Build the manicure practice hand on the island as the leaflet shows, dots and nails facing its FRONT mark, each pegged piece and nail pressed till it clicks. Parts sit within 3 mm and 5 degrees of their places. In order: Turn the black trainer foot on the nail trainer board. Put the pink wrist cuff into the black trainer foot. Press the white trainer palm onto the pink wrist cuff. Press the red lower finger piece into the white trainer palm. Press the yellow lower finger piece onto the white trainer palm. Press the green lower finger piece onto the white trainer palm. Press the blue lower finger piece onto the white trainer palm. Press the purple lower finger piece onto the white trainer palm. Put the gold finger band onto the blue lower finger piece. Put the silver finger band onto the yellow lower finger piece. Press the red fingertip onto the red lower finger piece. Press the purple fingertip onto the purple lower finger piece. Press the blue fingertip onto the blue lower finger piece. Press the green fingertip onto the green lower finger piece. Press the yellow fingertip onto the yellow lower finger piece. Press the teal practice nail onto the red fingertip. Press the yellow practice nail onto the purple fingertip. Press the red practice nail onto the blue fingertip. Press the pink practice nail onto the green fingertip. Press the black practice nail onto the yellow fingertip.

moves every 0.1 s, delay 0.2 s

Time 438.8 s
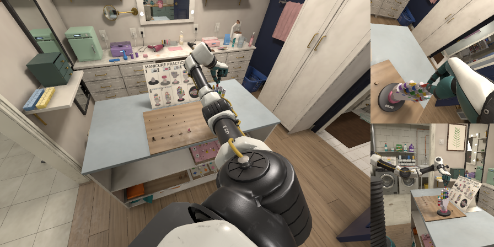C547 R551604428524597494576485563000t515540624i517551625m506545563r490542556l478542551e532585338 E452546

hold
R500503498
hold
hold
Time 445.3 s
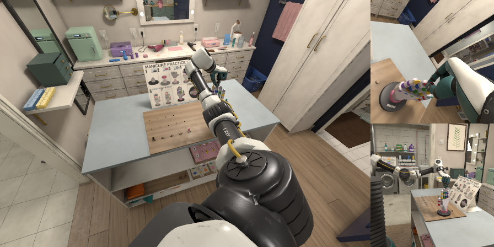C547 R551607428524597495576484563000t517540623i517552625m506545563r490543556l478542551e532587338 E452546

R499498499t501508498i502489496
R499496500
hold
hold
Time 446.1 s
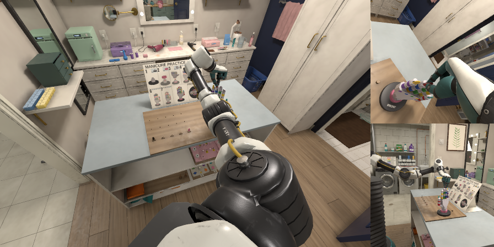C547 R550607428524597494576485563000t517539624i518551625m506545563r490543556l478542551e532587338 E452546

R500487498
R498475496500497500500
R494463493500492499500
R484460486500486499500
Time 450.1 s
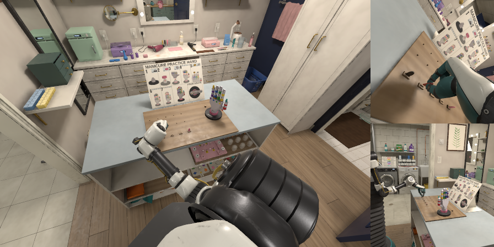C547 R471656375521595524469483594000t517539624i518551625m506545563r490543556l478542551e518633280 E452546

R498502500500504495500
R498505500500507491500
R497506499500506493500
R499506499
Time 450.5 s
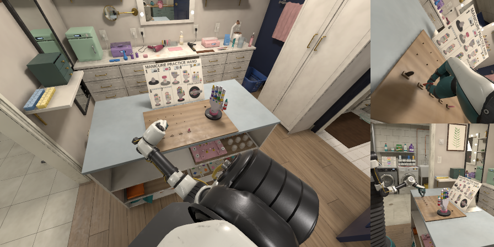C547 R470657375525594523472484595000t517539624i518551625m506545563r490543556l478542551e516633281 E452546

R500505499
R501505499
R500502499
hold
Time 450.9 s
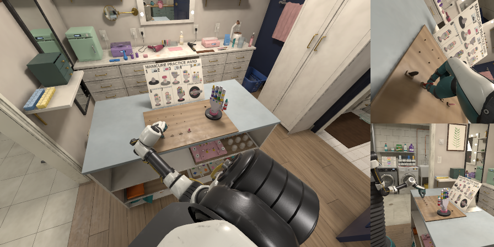C547 R471660375530593522474485596000t517539624i518551625m506545563r490543556l478542551e513632281 E452546

hold
hold
Rt499507497i500492497
Rt500502499i500497499
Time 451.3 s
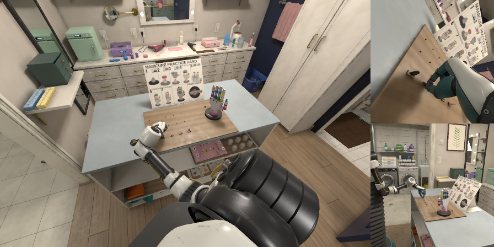C547 R471660375530593522474485596000t517539624i518551625m506545563r490543556l478542551e513632281 E452546

Rt500499500i500501500
Rt500497500i500503500
Rt500495500i500505500
Rt499493500i499509500m500499505r500498504l500498504
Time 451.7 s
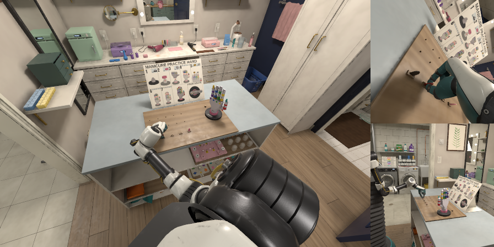C547 R470660375530593522474485596000t516538624i517553626m506545563r490543556l478542551e513632281 E452546

Rt499496500i499507500m500500505r500499503l500499503
Rm500500503r500498507l501498506
Ri499501500m500498504r500499504l501500503
R501496499500500503500m500498504l500500503
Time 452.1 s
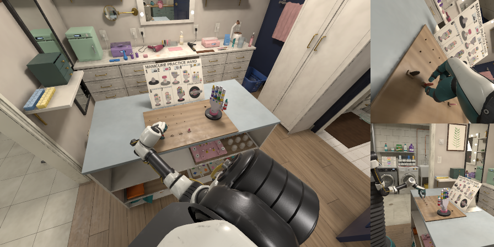C547 R470660375530593522474485596005t516532624i517561625m506544568r490541559l478540554e513632281 E452546

R501493499499500506500i499500500m500499504r500500502l500500502
R502491499499499509500
R501492499499499508500m500501502r500500502
R501494499499500506500r500500502l501500501
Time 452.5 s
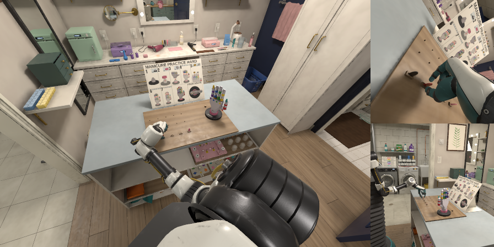C547 R471659375525594522475485596005t515532624i516561625m506542572r490540563l478540558e514632281 E452546

Rm500501502
Rl501500501
hold
hold
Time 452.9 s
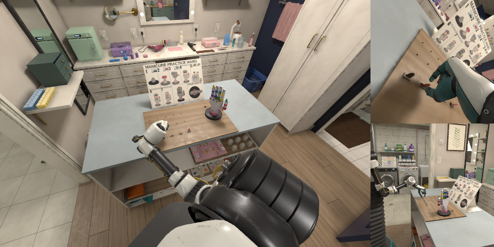C547 R471658375518596520476484596005t515532624i515561625m506544574r490540566l479539559e517633281 E452546

Rt500504500i501496500
hold
Ri501495500
Rt500503500i500495500
Rt500503500i500495500
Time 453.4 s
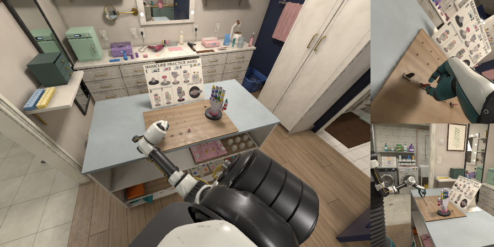C547 R471658375518596520476484596000t515536624i516557625m506544574r490540566l479539559e517633281 E452546

Ri500495500
Rt499503501
Rt499503500
Rt500502499i501496499
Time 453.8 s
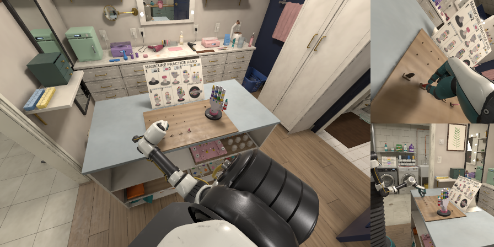C547 R471658375518596521476484596000t515538624i516553626m506544574r490540566l479539559e517633281 E452546

Rt501506497i501491497m500500498r500500498l500500499
Rt502510496i502487495m500500497r500500497l500500497
Ri502489496m500500497
Rt502512496m500500497r500500497l501500497
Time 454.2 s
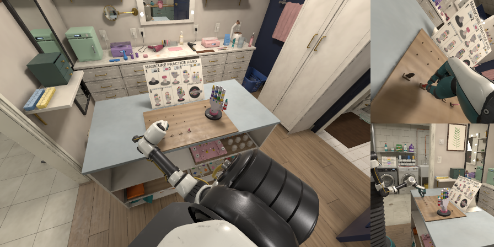C547 R471658375518596520476484596000t515538624i517551625m506544573r490540565l479540559e517633281 E452546

Ri502490496m500500497r500500497
R500495499i502489496m500500497l501501498
R500488499m500500497r500501497l500500498
R501478500500502500500
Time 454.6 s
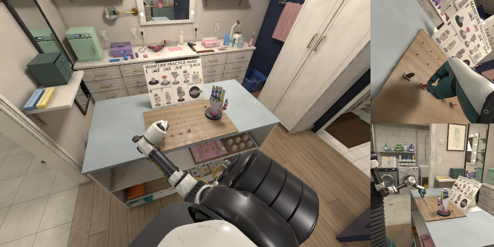C547 R471658375518596520476484596000t515539624i517551625m507544569r490540561l479540555e517633281 E452546

R504467502500505500500m500500497r500501497l500500498
R513459508500509499500
R524455516500512499500m500500497r500501498l500501498
R533456522500513500500
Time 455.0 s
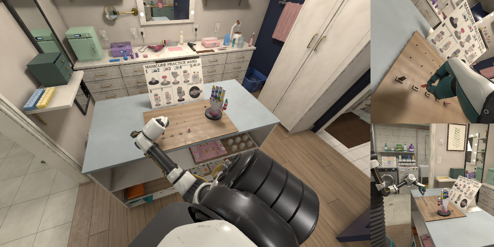C547 R473646376519596520482484597000t515539624i517551625m507544565r490541558l479540553e515631285 E452546

R538458526500514500500
R540460527500515500500m500501499r500501499l500501499
R540461527500516499500
R540462527500516499500
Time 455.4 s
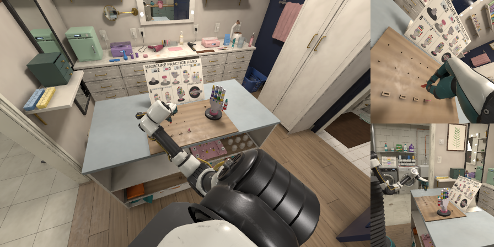C547 R487631386523596515500484599000t515539624i517551625m507544563r490542556l478541551e522626301 E452546

R541464528500516500500
R543466528500515500500
R544467529500514500500
R545468529500514499500
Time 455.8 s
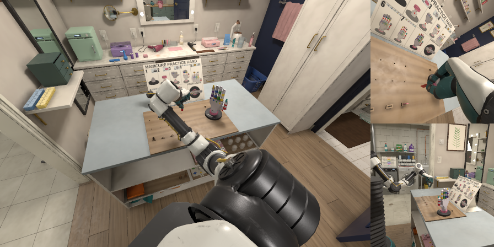C547 R503617397525596510521485596000t515539624i517551625m507545563r490543556l478542551e530616316 E452546

R545470530501514499500
R545472530501516499500
R545474530501518500500
R546475531500519500500
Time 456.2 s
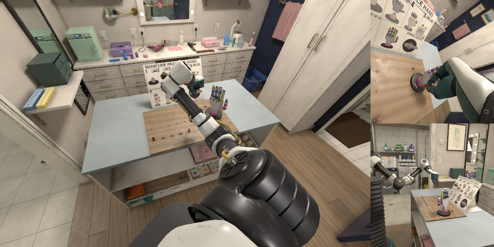C547 R519607408527596505537484591000t515539624i517551625m507545563r490543556l478542551e536606325 E452546

R548477532500518500500
R546482530501517499500
R543489528501517499500
R535497523501516499500
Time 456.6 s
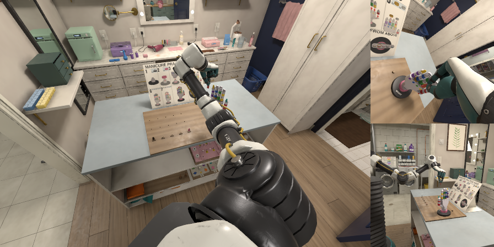C547 R538598420527596498559485579000t515539624i517551625m507545563r490543556l478542551e536594334 E452546

R521507514501512499500
R509512505501507499500t503512496i501490496
R501508500501503499500
hold
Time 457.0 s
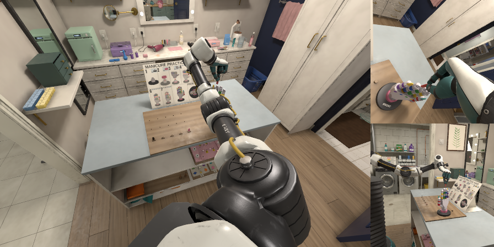C547 R550599428526596493573485566000t515539624i517551625m507545563r490543556l478542551e530583339 E452546

R499498498
hold
hold
hold
hold
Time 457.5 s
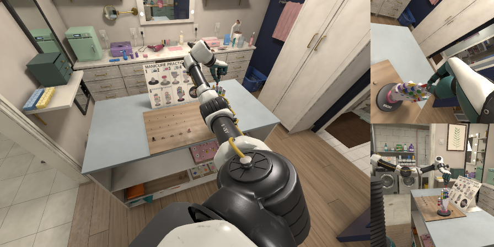C547 R550601429527596493574484565000t516539624i517551625m507545563r490543556l478542551e529583339 E452546

R500498497
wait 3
R501501497500499500500
R502504497501497499500
R502507497
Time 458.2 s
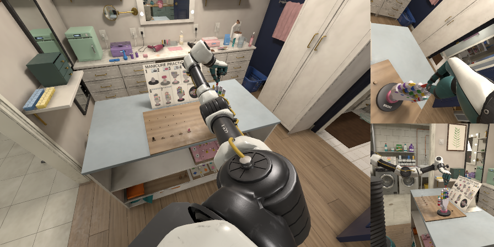C547 R550601428527596493574484565000t516539624i517551625m507545563r490543556l478542551e529583339 E452546

R501507498
R500506498
R499506497
hold
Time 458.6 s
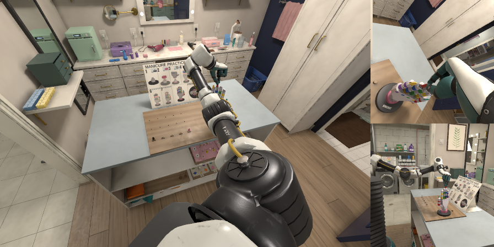C547 R551604428528596494572483567000t516539624i517551625m507545563r490543556l478542551e532586338 E452546

hold
hold
R499502499
R498502499
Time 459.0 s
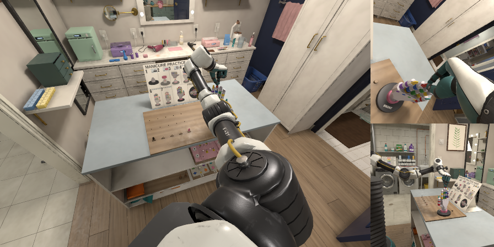C547 R551605428528596495572482567000t516540624i517552626m507545563r490543556l478542551e532587338 E452546

hold
R498503498
hold
R499504498
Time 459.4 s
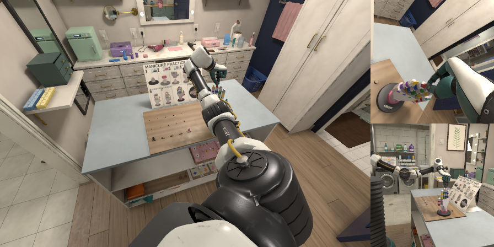C547 R550605428528596495572482567000t516540624i517552626m507545563r490543556l478542551e532587338 E452546

hold
hold
hold
R499504498
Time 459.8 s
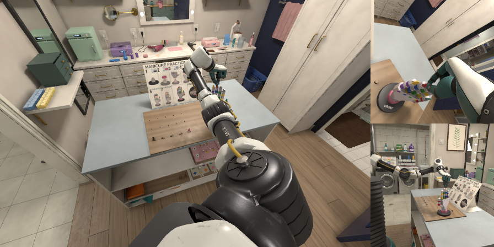C547 R550605429528596495572482567000t515540624i516552626m507545563r490543556l478542551e532587338 E452546

hold
R500504498
hold
hold
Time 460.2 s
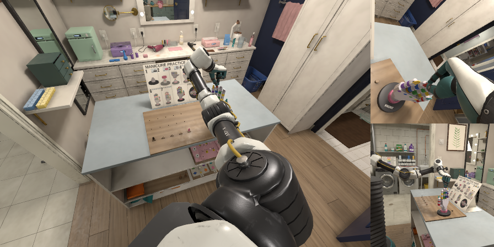C547 R550606428528596495572482567000t515540624i516552626m507545563r490543556l478542551e532587338 E452546

hold
R500498498500498500500
R500495498500497500500
hold
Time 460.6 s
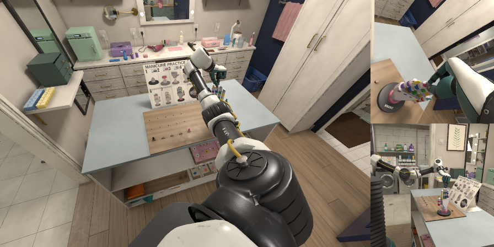C547 R550606428528596495572482567000t516540624i516552626m507545563r490543556l478542551e532588338 E452546

R501496498500499500500
hold
hold
hold
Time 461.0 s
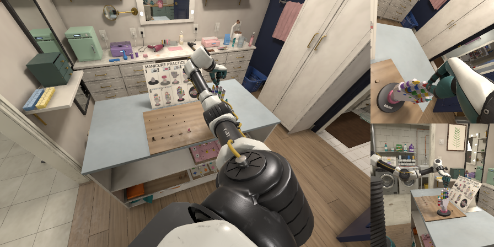C547 R550606428528596495570483569000t516540624i517552626m507545563r490543556l478542551e533588337 E452546

Rt501505498i501494498
Rt499500500i500499500
Rt500498500i500502500
Rt500496500i499504500
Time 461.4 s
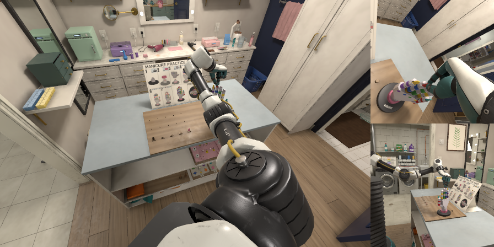C547 R550606428528596495570483569000t516539624i517552626m507545563r490543556l478542551e533588337 E452546

Rt500493500i499510499m500499503r500499502l500499501
Rm500497504r500497503l501498505
Rt499498500i499506500m500499506r500498506l500499504
Rr500499504l501498504
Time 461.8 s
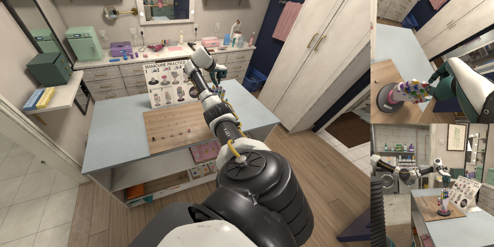C547 R550605428528596495570483569004t515532624i516560625m507543566r490541558l478540552e533588337 E452546

R500494498t500501500m500500503r500500503l501499504
R500487498500499500500i500499500m500500502r500500502l501499504
R495485493500494501500m500500502r500500502
R487489484500487501500m500500502r500500502
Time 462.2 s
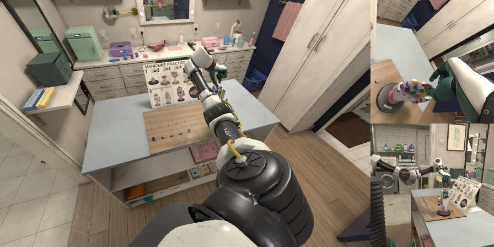C547 R550604428528596495570483569004t515533624i515562626m507543570r490540562l479539558e533587337 E452546

R480496476500481500500m500500502r500500502
R474507470500478500500m500500502r500500502l500500501
R470518466500476500500m499500502
R466528463499476500500m499501502
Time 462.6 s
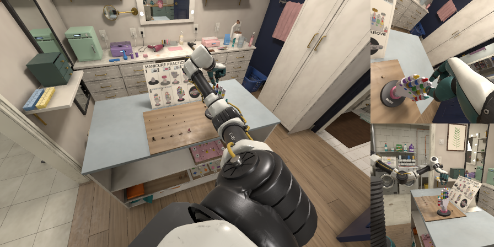C547 R543602421528596502553482583004t515533624i515562625m507543572r490540565l479539559e547593332 E452546

R465532463499477500500
R465536463498479501500
R466539464499481501500
R468541466499482501500
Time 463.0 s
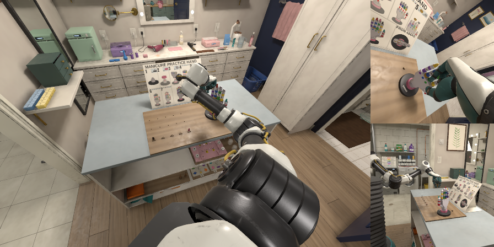C547 R530615408528596510525482595004t515533624i515562625m506544574r490540566l479539560e564596323 E452546

R469543468499481501500
R471544470499481501500
R473546472499481501500
R476546475500483500500
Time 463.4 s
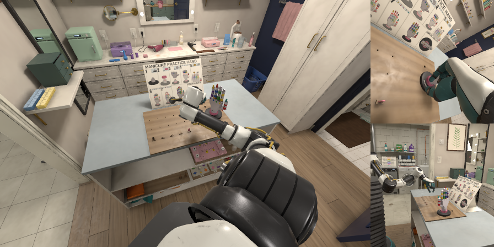C547 R519629397524596515503483599004t515533624i515562625m506544574r490540566l479539560e568602316 E452546

R479544478500484500500
R486536485500488500500
R494526493500492501500
R498515498500496501500
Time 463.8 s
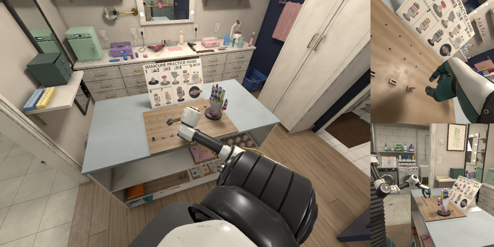C547 R510647388520596520481484597004t515533624i515561625m506544574r490540566l479539560e565615302 E452546

hold
R499500499500499500500
hold
hold
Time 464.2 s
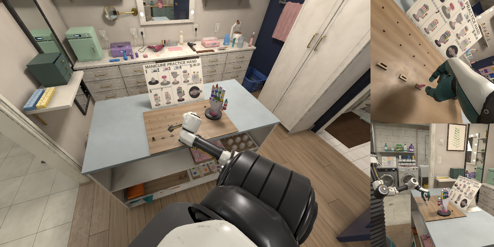C547 R509653387519596521476484596004t515533624i515561625m506544574r490540566l479539560e565618298 E452546

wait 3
R499498501
hold
hold
R499499499
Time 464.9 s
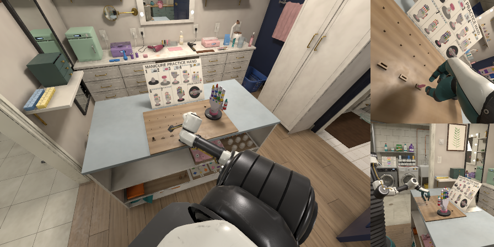C547 R509653387518596521475484596004t515533624i515561625m506544574r490540566l479539560e565617298 E452546

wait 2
R499503500500501500500
R499508500
R499511500500501500500
R499509500
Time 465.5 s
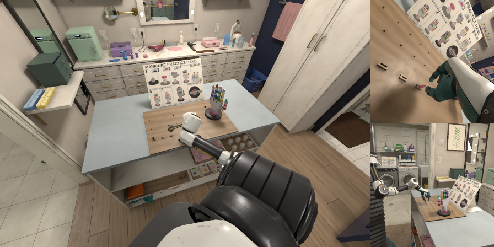C547 R509655388519596521476484596004t515533624i515561625m506544574r490540566l479539560e564619298 E452546

R500505500
hold
hold
R499499499
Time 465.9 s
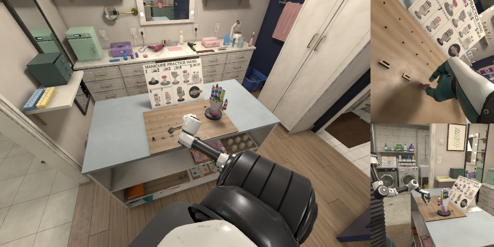C547 R509658388519596521476484596004t515533624i515561625m506544574r490540566l479539560e563620297 E452546

hold
Rt500504500i501495500
hold
Rt500504500i501495500
Rt500504500i500495500
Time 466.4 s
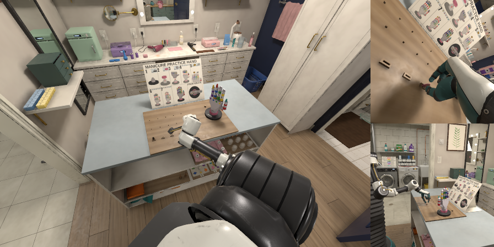C547 R509658388519596521476484596000t515535624i516558626m506544574r490540566l479539560e562620296 E452546

Ri500495500
Rt499504500i500495499
Rt500504500
Rt500503499i500496499
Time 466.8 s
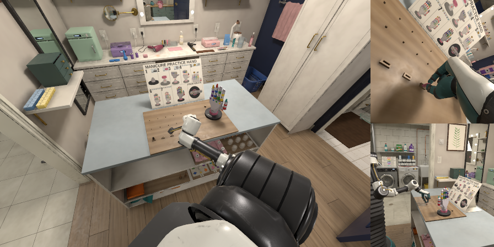C547 R509658388519596521476484596000t515539624i516554626m506544574r490540566l479539560e562620296 E452546

R499495499t501507497i501492497m500500498r500501498l500501498
R499489499t501510496i502487495m501500497r500500497l501500497
R500479500500502500500m501500497l501500497
R501469501500505500500t501511496i502489496m500500497r500500497l501500497
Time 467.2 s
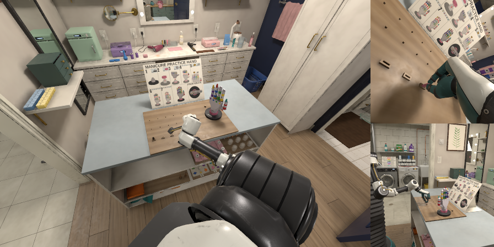C547 R509657388519596521476484596000t515539624i517552625m506544573r490540565l479539559e563620297 E452546

R506460506500509500500m500500497r500500497
R513453512500512500500m500500497l500500498
R520450517500515499500m500500497r500500497l500500498
R524450521500516499500
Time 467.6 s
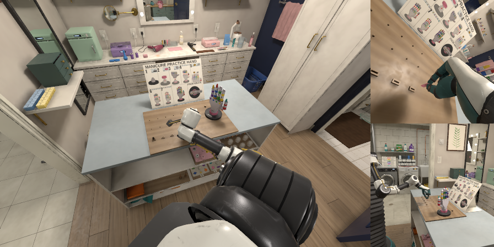C547 R512643390520596519487484598000t515540624i517552625m506544569r491540561l479539555e566613305 E452546

R527451522500517500500m500500497r499501497l500501498
R528452523500518500500
R529453524500518500500t502510497m500500497l500501498
R530456525500517500500
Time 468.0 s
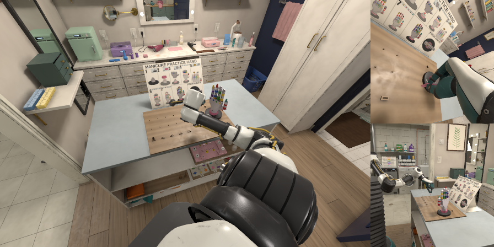C547 R523624398524596514509484598000t515540624i517552625m506544566r490541557l479540553e571596318 E452546

R532457527500516499500m500501498r500501499l500501499
R534460528500517499500
R534463529500520500500
R535466529500522500500t502511496r500502499
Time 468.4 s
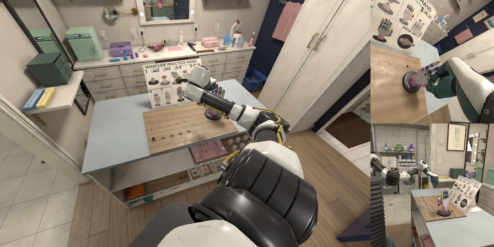C547 R534609407526596508529484594000t515540624i517552625m506544563r490541557l478541551e571587324 E452546

R533472528500523499500
R533480527500523499500
R528491523500522499500
R518503514500516498500
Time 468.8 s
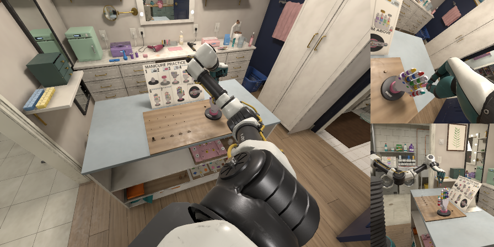C547 R548597419526596500556485582000t516540624i517552625m506545563r490543556l478541551e555589332 E452546

R507511505501510498500
R501509500501505498500
hold
hold
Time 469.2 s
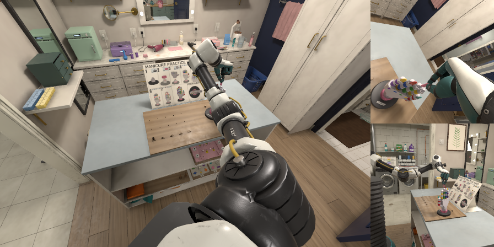C547 R555599424527596494571485568000t516540624i517552625m506545563r490543556l478541551e540587337 E452546

hold
hold
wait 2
R501498497
hold
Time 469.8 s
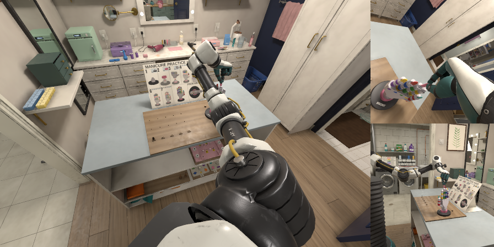C547 R554599424527596494571484568000t516540624i517552625m506545563r490543556l478541551e540587337 E452546

hold
hold
R501501497501501501500
R502504497501502502500
R502506497
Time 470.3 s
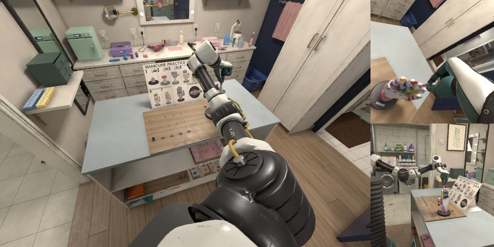C547 R555599424527596494571484568000t516540624i517552625m506545563r490543556l478541551e540587337 E452546

R501507498
R499507498
R498506498
R498504498
